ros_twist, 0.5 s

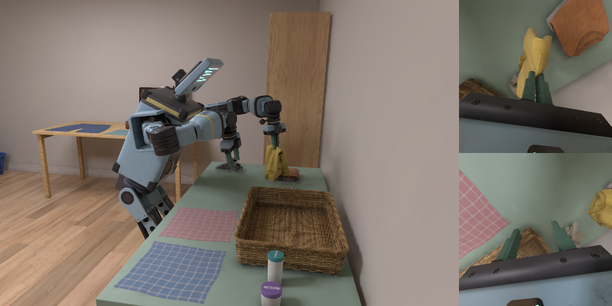R 434 -248 209, 14 24 -96, 27 92 27, 58. L 611 40 217, 12 -2 -99, 79 60 9, 4. Base. Camera 652 -1666 622, -16 95 -25, 99 17 1

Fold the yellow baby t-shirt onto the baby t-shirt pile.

right_twist: {linear: {x: 0.000, y: 0.000, z: 0.000}, angular: {x: 0.00, y: 0.00, z: 0.00}}
right_gripper: {position: 0.058}
left_twist: {linear: {x: 0.014, y: 0.040, z: 0.014}, angular: {x: -0.10, y: -0.06, z: 0.62}}
left_gripper: {position: 0.000}
cmd_vel: {linear: {x: 0.000, y: 0.000}, angular: {z: 0.000}}
